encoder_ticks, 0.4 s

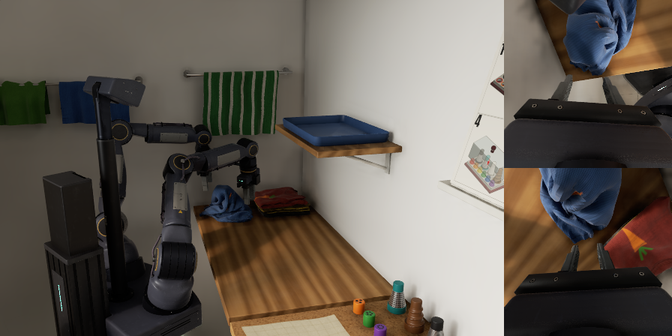R joints 123 -67 96 59 -128 -89 69, 568 -7 91, 12 8 -99, 95 28 14, 35. L joints -36 19 -14 85 -27 77 -26, 479 150 143, 21 15 -97, -77 -58 -25, 58. Torso joints 360. Base. Camera -683 -1294 729, 67 69 -27, 71 -70 -1
3445,1285,3140,2725,594,1039,2832,35,1636,2268,1890,3019,1739,2923,1755,58,360,0,0,2048

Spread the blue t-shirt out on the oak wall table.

3474,1263,3160,2673,577,1001,2818,35,1675,2260,1872,3071,1792,2886,1809,58,360,0,0,2048
